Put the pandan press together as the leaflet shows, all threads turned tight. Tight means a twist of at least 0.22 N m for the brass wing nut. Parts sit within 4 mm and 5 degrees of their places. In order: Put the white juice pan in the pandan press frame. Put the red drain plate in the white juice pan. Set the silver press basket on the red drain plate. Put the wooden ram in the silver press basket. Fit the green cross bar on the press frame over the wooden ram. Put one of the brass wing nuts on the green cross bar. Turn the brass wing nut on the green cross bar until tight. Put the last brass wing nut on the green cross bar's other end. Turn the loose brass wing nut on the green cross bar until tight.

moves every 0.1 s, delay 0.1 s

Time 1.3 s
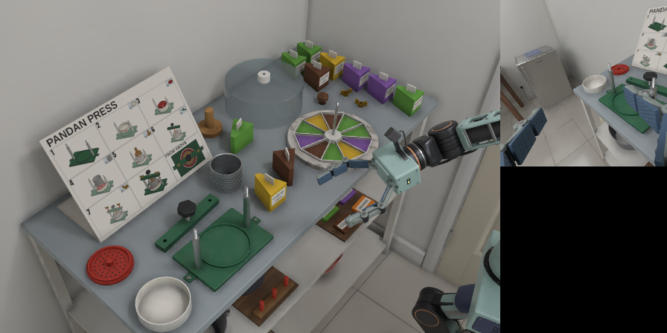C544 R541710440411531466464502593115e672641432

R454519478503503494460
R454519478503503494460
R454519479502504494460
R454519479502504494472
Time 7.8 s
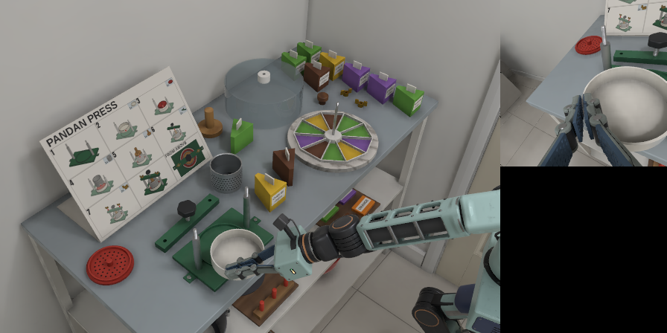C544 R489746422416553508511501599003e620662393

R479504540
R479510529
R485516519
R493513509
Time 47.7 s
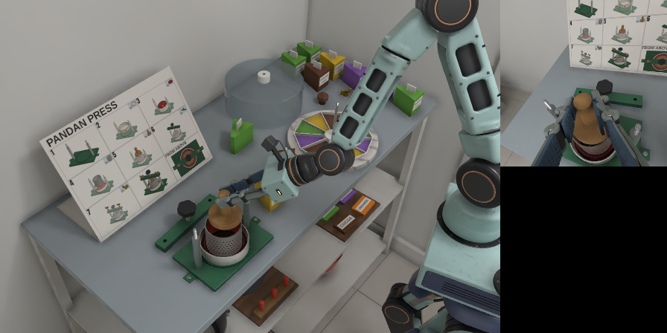C544 R484723455419556517521500598027e584612468

hold
R501502500
R500505500
R500508500
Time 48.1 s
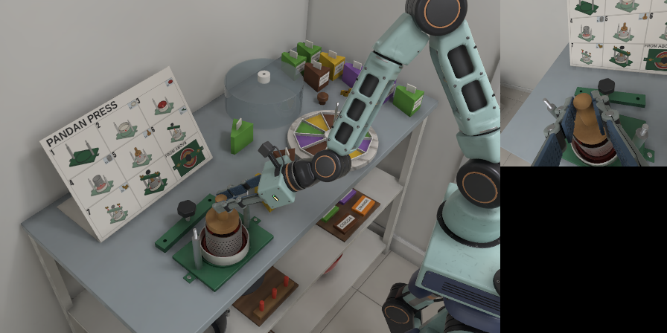C544 R483725454419556518521500598027e582613469

R500510500
R501517500
R500523500
R500525500
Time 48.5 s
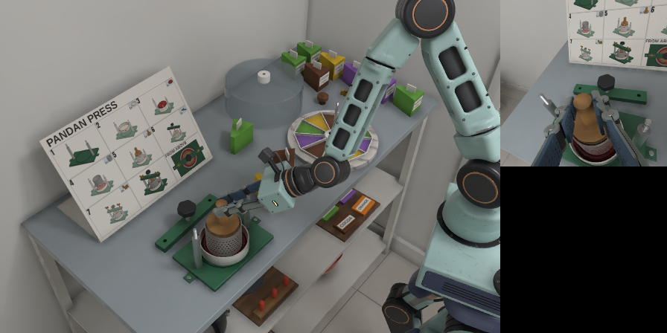C544 R483730454419556518521499598027e578618472

R500524499
R500517499
R500509500
hold
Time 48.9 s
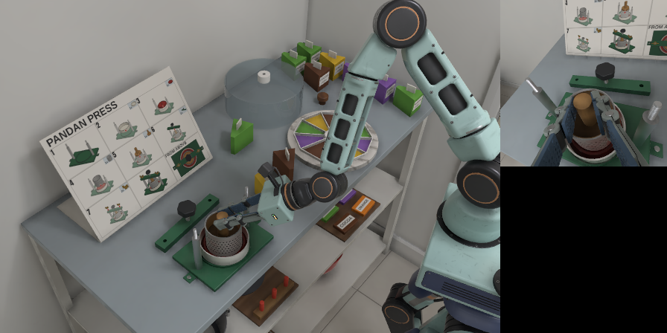C544 R483740454419556518521499598027e569627478

hold
hold
R500500500500500500514
hold
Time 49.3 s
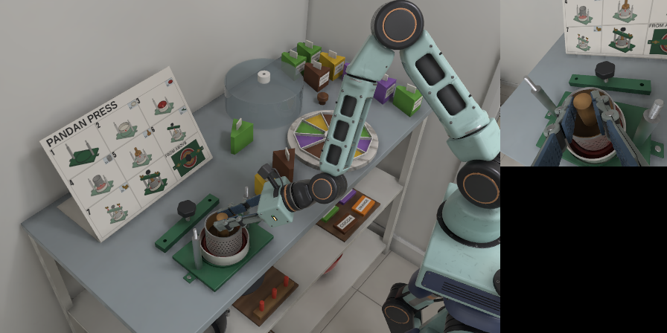C544 R483741454419556518521499598028e569627478

hold
hold
hold
hold
R509488498
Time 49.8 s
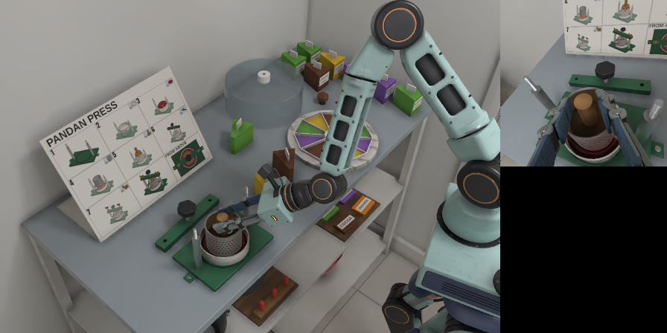C544 R483741454419556518521499598041e569627478

R517476497500499500500
R517468500500494500500
R509469506500489499500
R495480516500486499500
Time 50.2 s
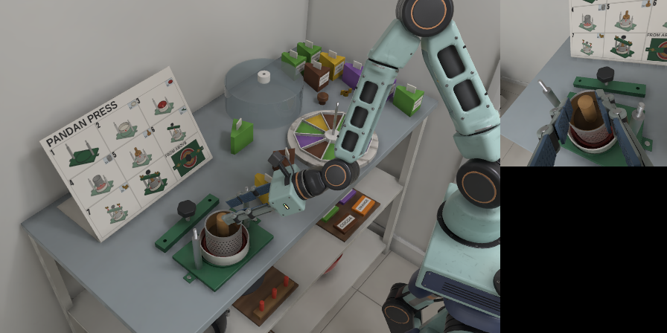C544 R489730454418556513515499599041e580618475

R483492524500484499539
R474504528499483499500
R472512528499482500500
R471517527500482500500
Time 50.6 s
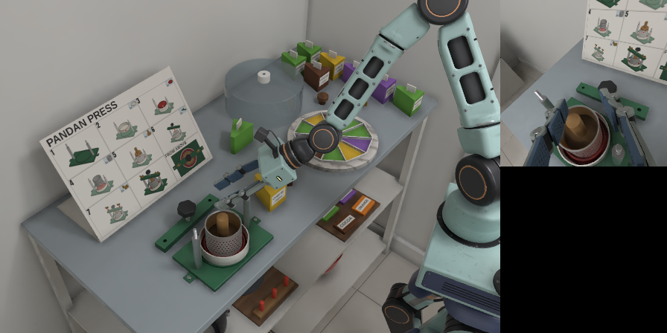C544 R481728464419558493491499600061e591618486

R470517526500483500500
R470518524500484500500
R472520523500484501500
R478523515499487501500
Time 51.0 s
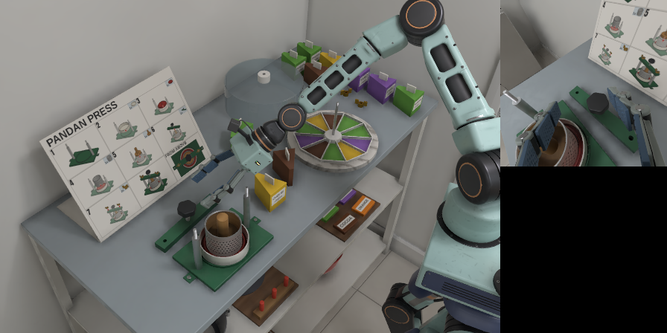C544 R468736475424559473465499594080e593642509

R484523505499491500500
R491514498
hold
R501500500
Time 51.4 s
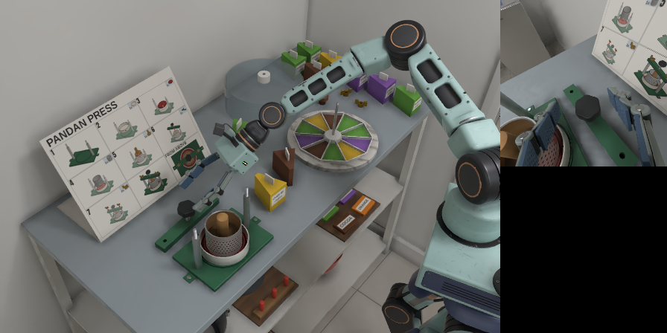C544 R462744478428559464455500589080e590662518

hold
R499502500
R496511499
R493521498
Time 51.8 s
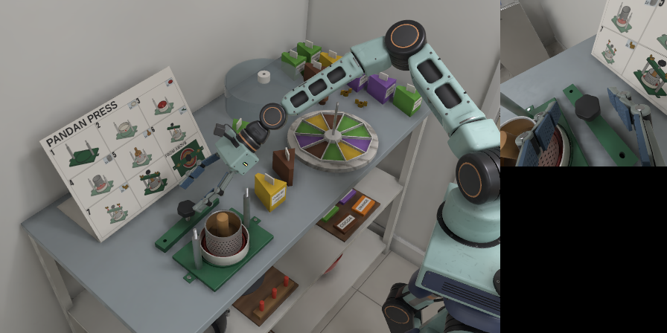C544 R462744478428559464455500589080e590662518

R492523498
R493518497501500500486
R495512497
R497507499500500500500
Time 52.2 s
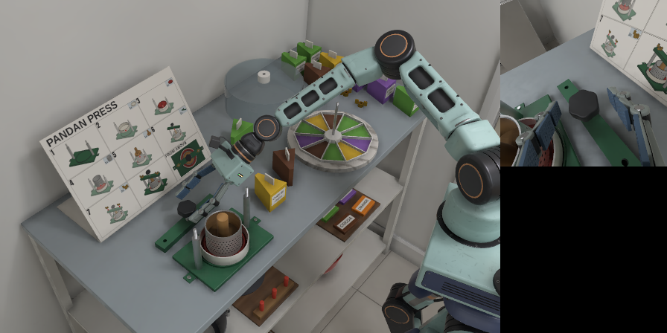C544 R459753477428559464455499589075e585668518

R499504500
hold
R499500499
R499500499500500500474
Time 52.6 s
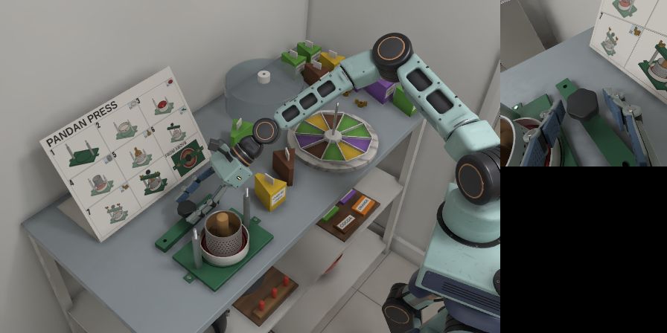C544 R459755477428559464455499589066e584670518

R500500500
hold
hold
hold
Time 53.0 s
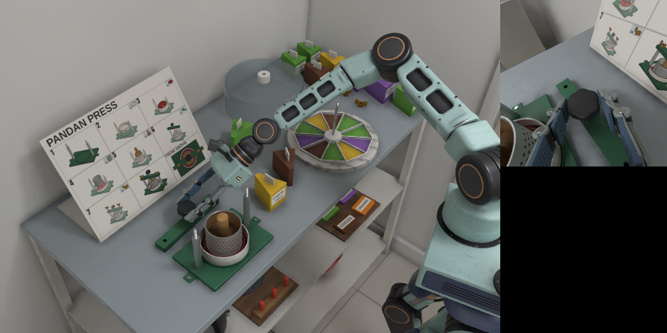C544 R458755476428559464455499589048e584670518

hold
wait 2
R500484500e504492500
R501468500500501500500
R503455498
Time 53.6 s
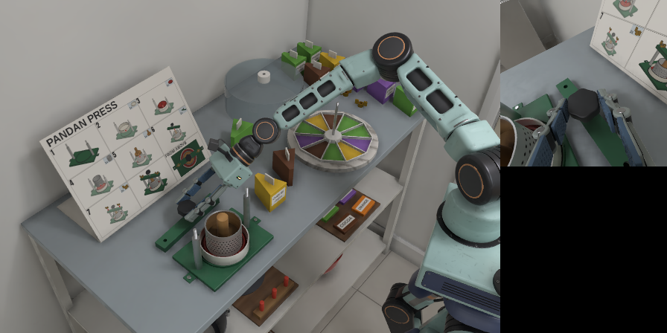C544 R459753476428559464455500589048e585669518

R506450495500501500500
R507449495500502500500
R508450494
R510451491500501501500
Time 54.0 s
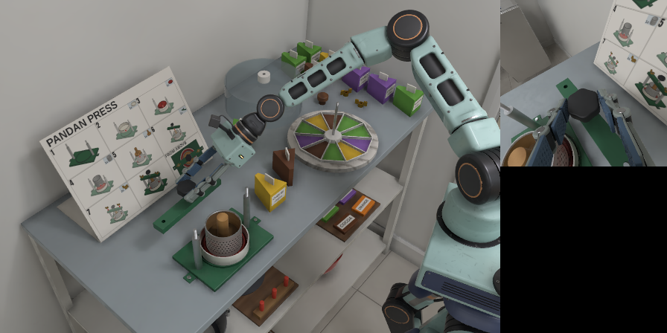C544 R461732475427560466457499590048e590651513

R514454488500502501500
R523464480
R530476474500501500500
R534485472500502500500
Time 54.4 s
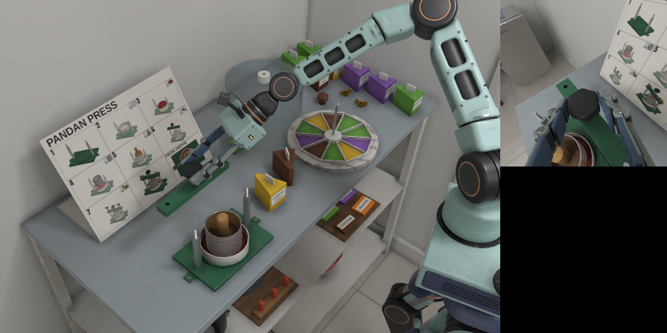C544 R467713469426559468459499591048e598635506

R534492472
R526502478499501500500
R516510487
R507509495
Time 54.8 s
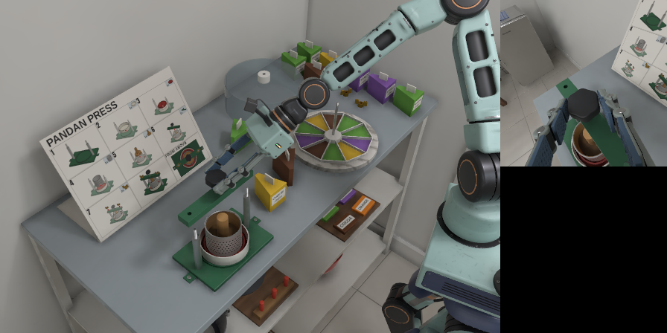C544 R481709457425559470462499593048e607623498

hold
R500499500
hold
hold
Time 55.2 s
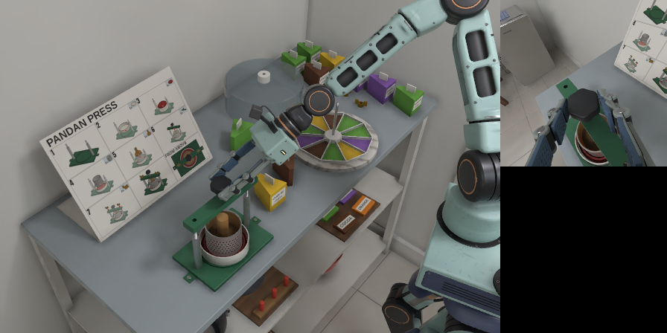C544 R483712456425559469462500592048e607624499

R500501500
R500504499500500501500
R500506498
R500506499
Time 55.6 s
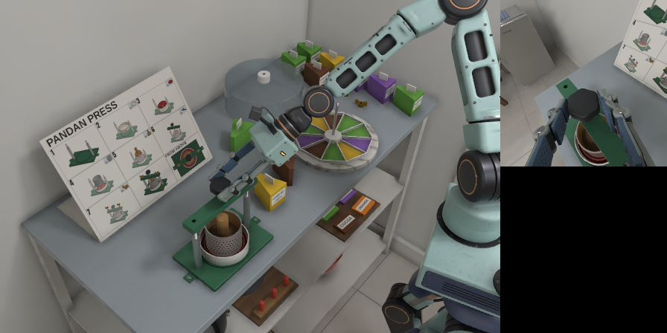C544 R482713456425559470462499592048e606624499

R500507500
R501508500
R501506500500499500500
hold
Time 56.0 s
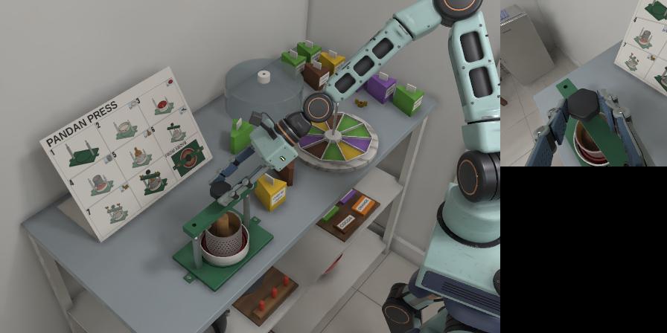C544 R482716456425559470462499592048e604626500

hold
R501499500
R501501500
R501508500
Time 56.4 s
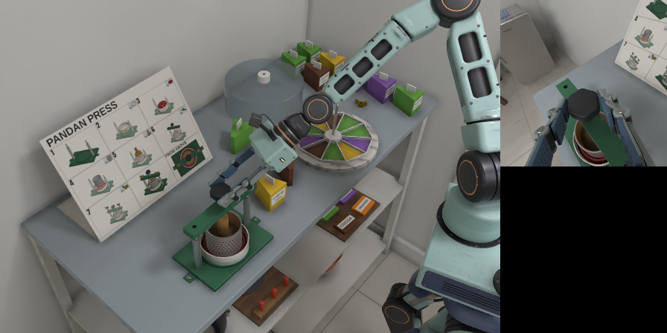C544 R482717456425559469461499592048e604626501

R500515499
R500513499
R501507500e495500498
R501502500e497497496
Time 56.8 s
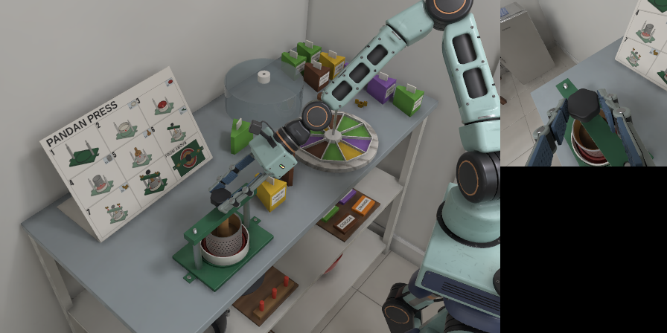C544 R482722456425558469461499592048e601629503

Re499499498
hold
hold
R500499500500500500515
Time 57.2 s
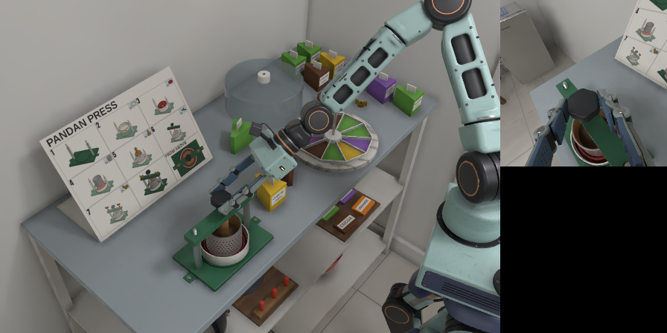C544 R482723456425559469461499592048e600628502

hold
hold
hold
hold
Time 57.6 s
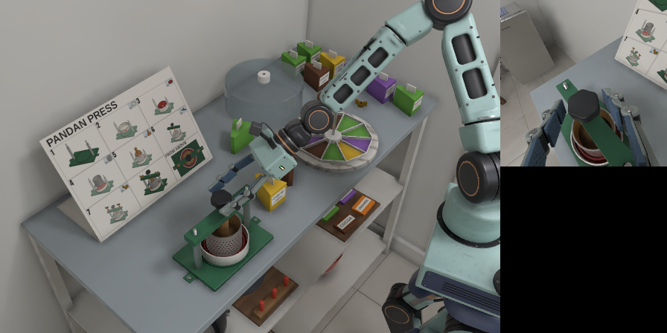C544 R482723456425558469461499592063e600628501

hold
R510488504
R520476510501500500500
R528475519503499499500
R530482527505497496500
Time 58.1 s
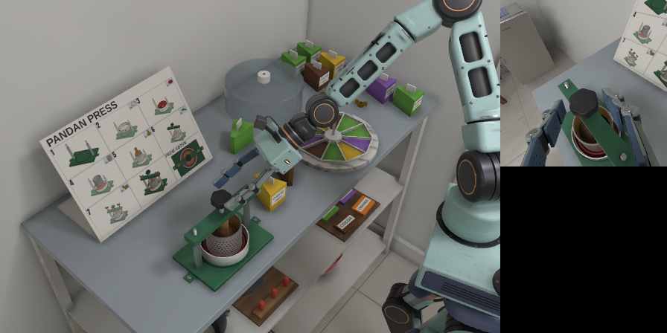C544 R487718458425559470462498592063e608626501

R530493536506496495500
R530502542507496495500
R529506543507496495500
R529507543506495495500
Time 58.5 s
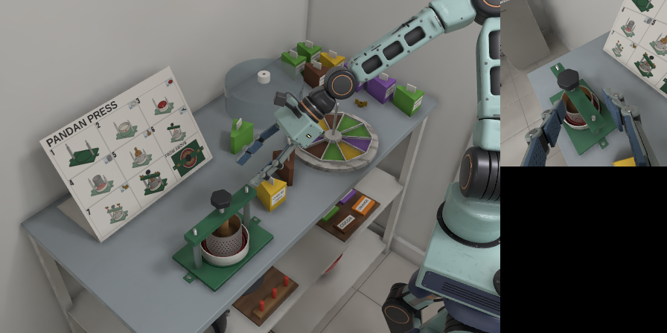C544 R500714473430566472457492590063e626627503

R530506543506495495500
R530505544507496494503
R529504543507496494500e520507501
R528503543507495494500e518509503
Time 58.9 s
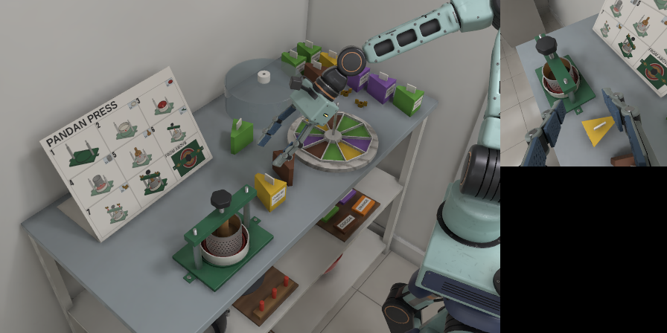C544 R515716494439575475449487585066e641633506

R529502544506495494500e516508501
R530502544506495494500e513507500
R529502543506496494500e510506501
R529501544507496494500e508505501
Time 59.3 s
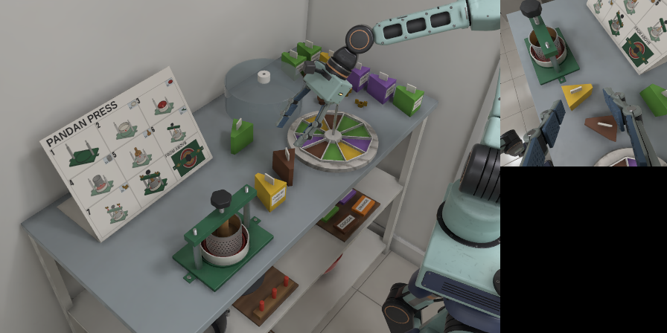C544 R527717511446581478443484580066e647636506

R529501544506495494500e505505502
R529501544506495494500e503505503
R529501544506495494500e501505503
R529502543506495493500e498505504
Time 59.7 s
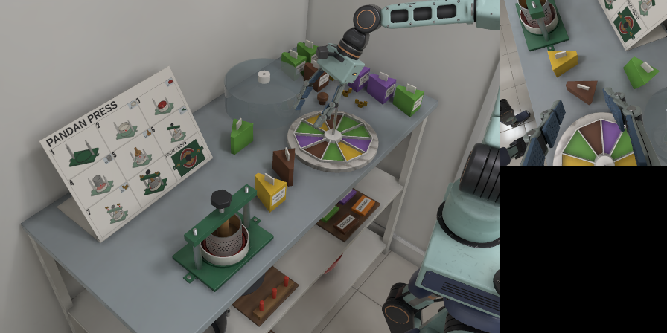C544 R540717531455587482436482574066e650639507

R529503543506495493500e497506505
R528504543505494494500e495507506
R529505544505494494500e494509508
R529506544506495493500e493509508
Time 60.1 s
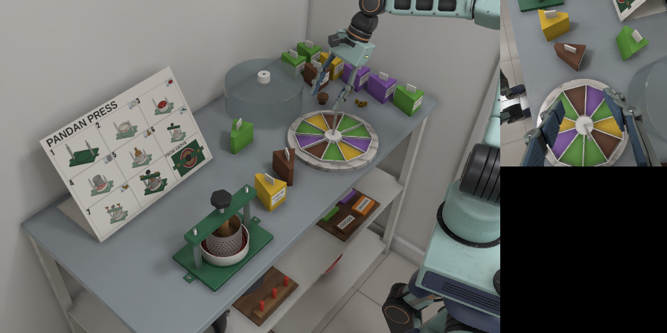C544 R553719550465592485428483567066e650642510

R529509543506495493500e492510509
R529511543505494493500e490512510
R527514542505494494500e488514512
R527517542505495493500e488515511
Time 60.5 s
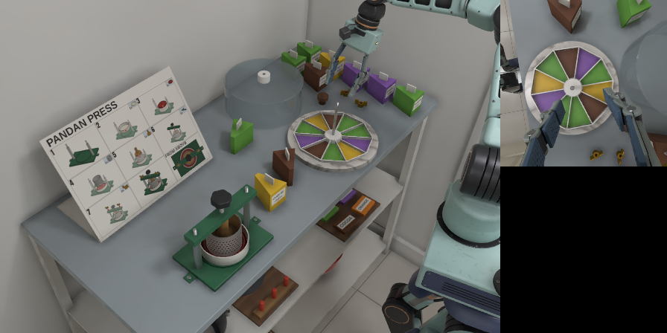C544 R567722569475596490421486559066e646647514

R527521540505495493500e486517512
R525525539505494493500e485520512
R524529537505494493500e485522512
R523531535504494493500e483524512
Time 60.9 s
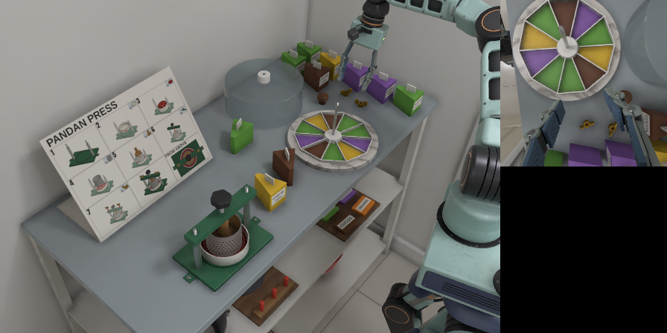C544 R579731587485599494415491551066e640656520

R522533533504494493500
R519534531504495494500
R513532522504496495500
R507529513503497496500
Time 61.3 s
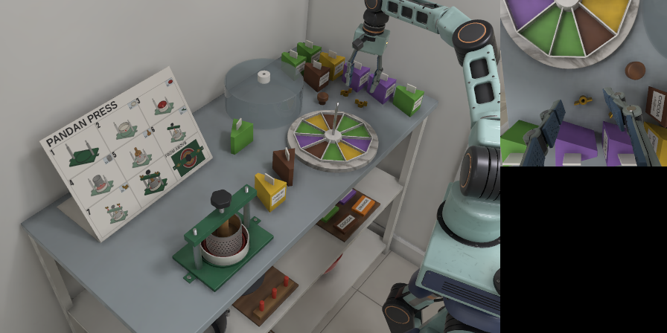C544 R589745601496600497410497543066e632667525

R502517506
R500506502
R500500500501500500500
hold
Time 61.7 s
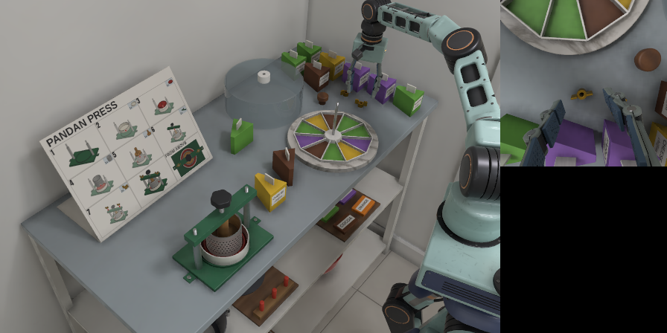C544 R591753605499600500409499541066e629672526

hold
R501511500501501500500
R503521499501502499500
R502522499e503513502
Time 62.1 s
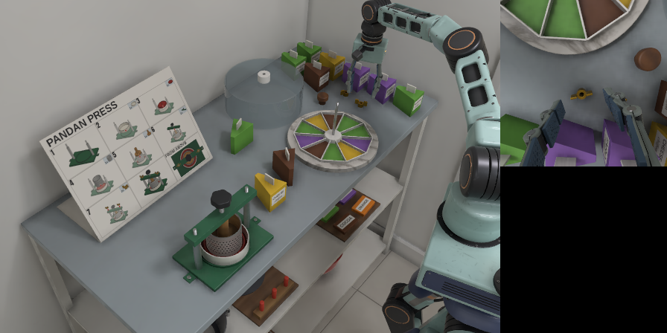C544 R591755604499600501409499541066e630672526

R500517500500501500490e501512502
R500512500
R500507500
R500504500
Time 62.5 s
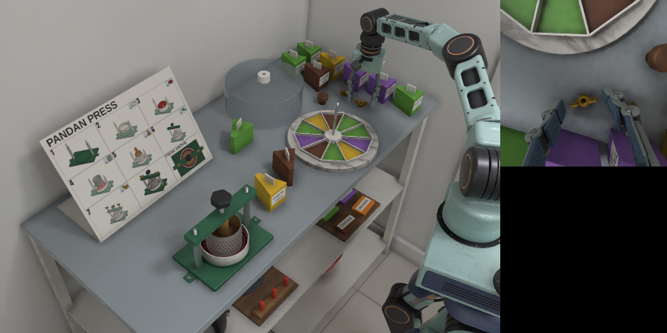C544 R592763604500600501410500543058e630676526

R500502500
hold
R500500500500500500476
R500500500
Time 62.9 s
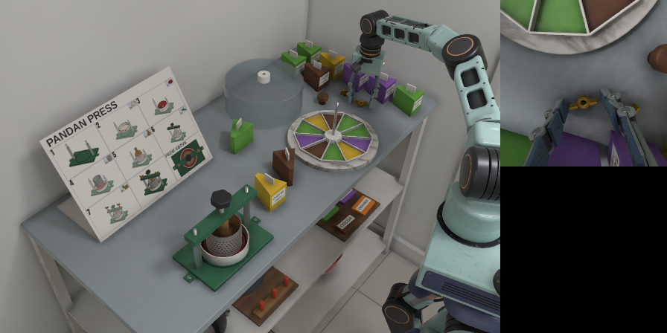C544 R592764604500600501410500543056e630677527

hold
hold
hold
hold
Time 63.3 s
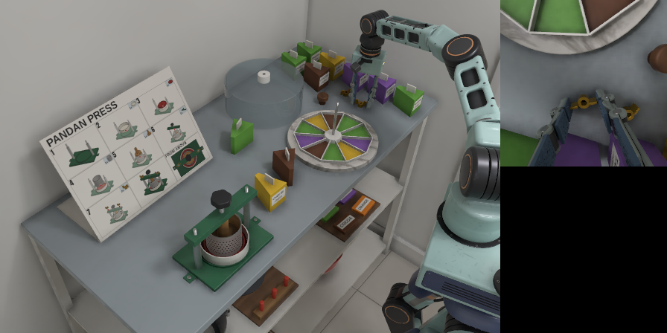C544 R592764604500600501410500543041e630677527

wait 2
R500484495500496500500
R499468488500492500500
R497465473500488500500
R496474458499484500500e532465485
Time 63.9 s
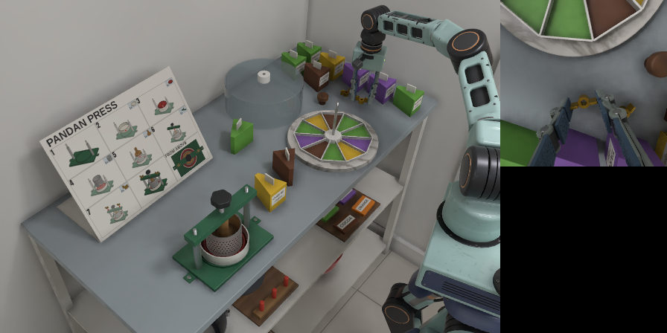C544 R591757602500600502407500537041e633671525

R496479450499482500500e534468482
R495481448499482500500e529470481
R492484447499482500500e522473482
R488485448498482500500e516477484
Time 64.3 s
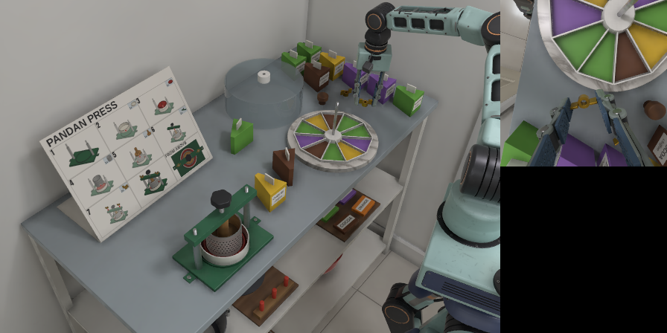C544 R589747582500600502401500512041e647655517

R483486449498481500500e510480486
R480487450499481500500e504482488
R477488451499482500500e500484490
R476488453499482500500e497487493
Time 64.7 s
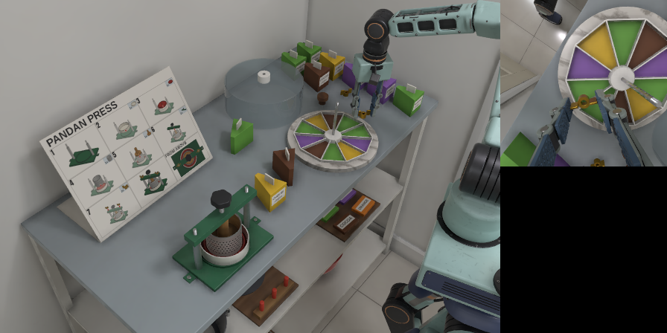C544 R582741559500600502401500484041e652645510

R473488454499482500500e494489496
R472489454499482500500e490490497
R470490454499482500500e487491499
R470490455499482500500e484493501
